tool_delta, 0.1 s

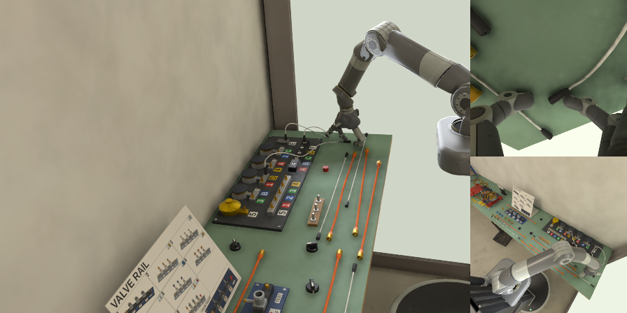R 424 1014 1989, 12 98 14, -54 -5 84, 43, tips 0 -34 157, 30 125 156, 0 33 160, -30 122 159. Base. Camera 1019, -6 46 89, 99 12 0

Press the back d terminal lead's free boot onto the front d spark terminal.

R509493499500500500501t500499501i500499501m500500500r500503497 B500500500
